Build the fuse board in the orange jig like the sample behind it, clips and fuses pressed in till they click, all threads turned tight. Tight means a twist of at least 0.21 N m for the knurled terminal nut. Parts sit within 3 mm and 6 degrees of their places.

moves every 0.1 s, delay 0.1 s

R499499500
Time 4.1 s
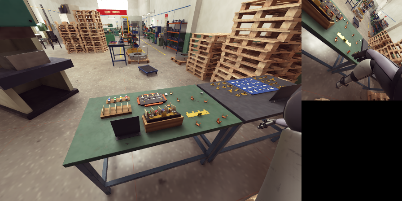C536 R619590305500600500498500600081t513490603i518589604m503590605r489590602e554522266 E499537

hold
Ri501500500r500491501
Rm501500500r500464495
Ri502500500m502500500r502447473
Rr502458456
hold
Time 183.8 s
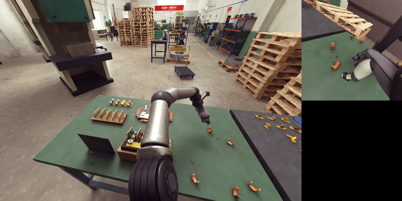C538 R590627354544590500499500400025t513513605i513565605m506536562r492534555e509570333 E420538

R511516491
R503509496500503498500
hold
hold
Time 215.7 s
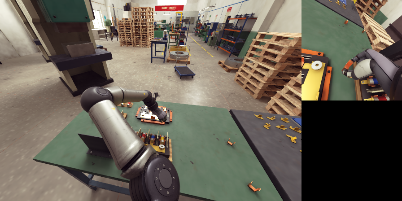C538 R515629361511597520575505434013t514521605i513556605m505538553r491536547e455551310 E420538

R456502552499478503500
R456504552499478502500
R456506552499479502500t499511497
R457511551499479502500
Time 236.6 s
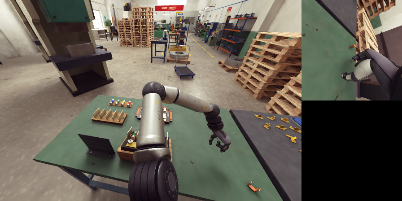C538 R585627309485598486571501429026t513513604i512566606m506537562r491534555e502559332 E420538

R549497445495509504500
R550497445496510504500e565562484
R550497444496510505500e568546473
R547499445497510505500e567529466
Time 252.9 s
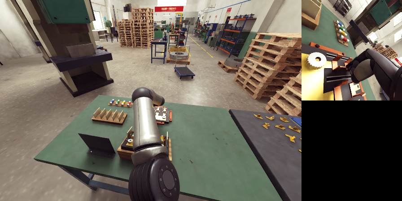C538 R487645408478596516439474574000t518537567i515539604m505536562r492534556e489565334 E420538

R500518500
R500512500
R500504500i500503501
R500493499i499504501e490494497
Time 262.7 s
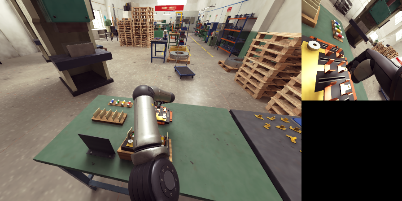C538 R505637403479597514438476575000t518537567i515538604m505536563r492534556e491562332 E420538

R530509494
R517516496
R506519498i500501501
R501519499
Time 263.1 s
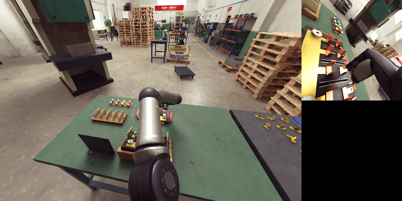C538 R515639401479597514438476575000t518537567i515538604m505536563r492534556e497566333 E420538

R500517499
R500516499i499501500
R499516499
R500518498
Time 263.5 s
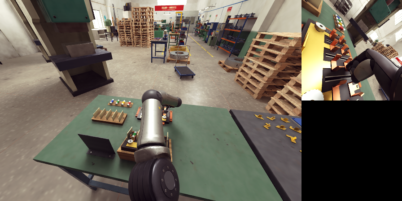C538 R515645401479597514438475575000t518537567i515539604m505536563r492534556e499568334 E420538

R500519499i500502501
R500520499i499503501
Ri500502501
R500519500
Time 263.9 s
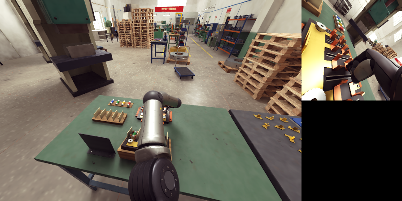C537 R515645403478596516438474574000t518537567i515539604m505536563r492534556e500570336 E420538

R499512500
R499504500
R499493501i499502501
R499483500
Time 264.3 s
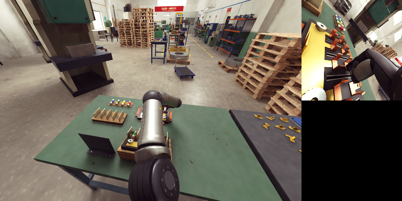C538 R515645402478596515438475575000t518537567i515540604m505536563r492534556e500569335 E420538

R499475500
R499471497i500501500
R499479497
hold
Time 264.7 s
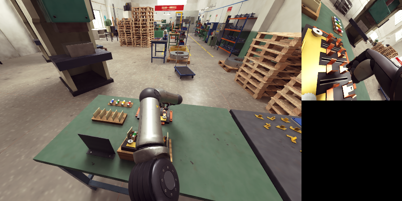C538 R515638401479597514438476575000t518537567i515539604m505536563r492534556e497566333 E420538

Ri500501501
hold
hold
hold
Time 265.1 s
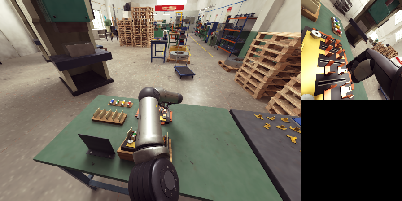C538 R515637401479597514438476575000t518537567i515540604m505536563r492534556e496565333 E420538

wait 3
R499500499
hold
hold
R496499483
R493501469
R492508465
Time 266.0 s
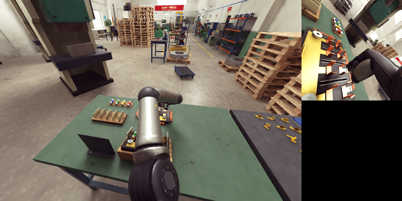C538 R515637399479597514438476575000t518537567i515540605m505536563r492534556e495564332 E420538

R494516473
R497521486
R499520494
R499518498
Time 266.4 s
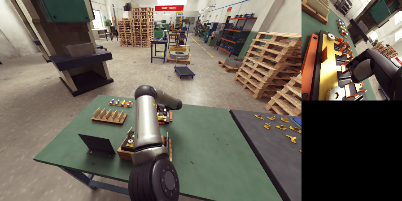C538 R513642391479597514438476575000t518537567i515540605m505536563r492534556e492562332 E420538

R499516499
R499516499
R500519498i500499500
R500521499
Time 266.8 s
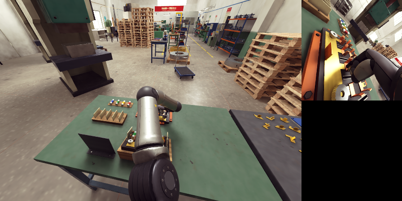C538 R513645392479596515438474574000t518537567i515540604m505536563r492534556e494564334 E420538

R500521500i500499500
Ri500501500
R499519500
R499512500i499500500
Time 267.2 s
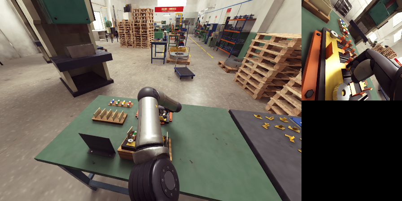C537 R513646393478596516438473574000t518537567i515539604m505536562r492534556e495565335 E420538

R500504500i499500500
R500493500i500501500
R499483500
R499475499i500502501
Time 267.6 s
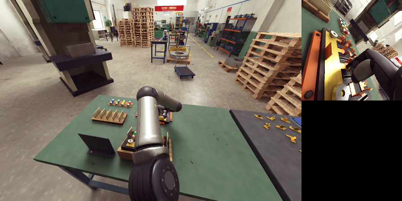C538 R513645391479597514438475575000t518537567i515539604m505536563r492534556e494563333 E420538

R499472497i500502501
R500480497
R500490499
hold
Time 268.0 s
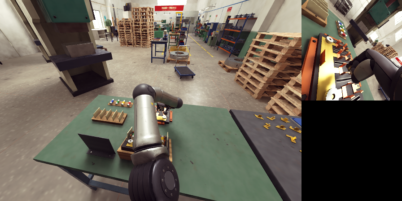C538 R513637391479597514438476575000t518537567i515540605m505536563r492534556e491560331 E420538

hold
R499499499
hold
R505499498
R517499496
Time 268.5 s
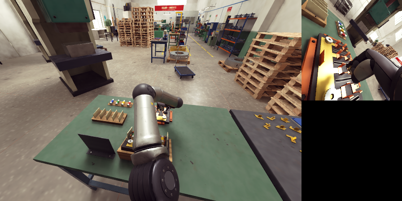C538 R513637391479597514438476575000t518537567i515540605m505536563r492534556e491560331 E420538

R529500494
R538501492
R535506493
R523513495
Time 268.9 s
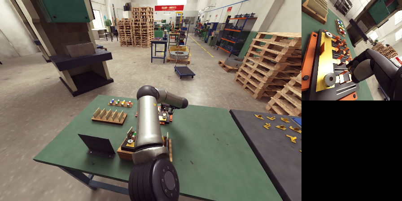C538 R522637389479597514438476575000t518537567i515540605m505536563r492534556e494562332 E420538

R511518497
R503519499
R500517499
R499516499
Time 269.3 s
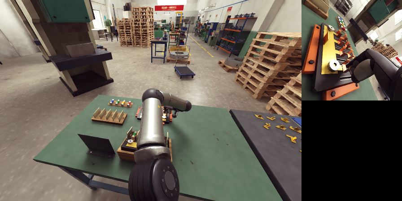C538 R527643388479597514438476575000t518537567i515540605m505536563r492534556e500567333 E420538

R499516499
R499516499
R499519499
R499519500
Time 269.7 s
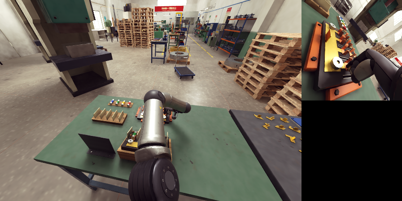C538 R527645390478596515438474574000t518537567i515540605m505536563r492534556e501569335 E420538

R499520500
Ri499500500
R499516500i499501500
R499508500
R499498500i499500500
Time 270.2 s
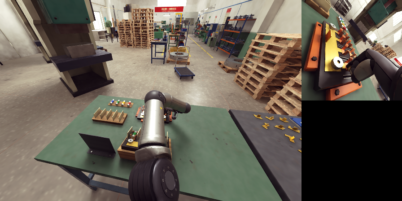C537 R527646390478596516438474574000t518537567i514540605m505536563r492534556e502569336 E420538

R499487500
R499478499i500501500
R499472498
R499475497
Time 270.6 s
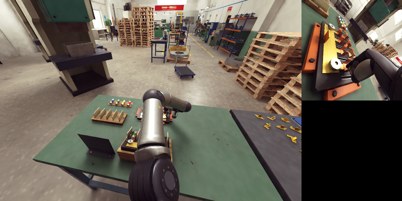C538 R527643388479597514438476575000t518537567i515539604m505536563r492534556e500567333 E420538

hold
Ri500501501
hold
hold
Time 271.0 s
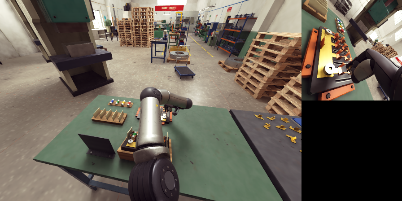C538 R527637388479597514438476575000t518537567i515539604m505536563r492534556e498565333 E420538

Ri500501500
R500499501
R502499515
R505501528
R505509531
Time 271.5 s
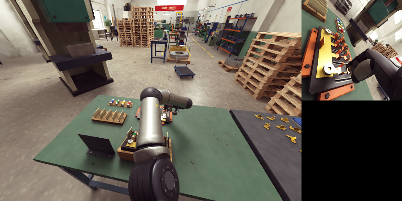C538 R527637389479597514438476575000t518537567i515540604m505536563r492534556e498565333 E420538

R504517523
R502520512
R500519504
R500517500
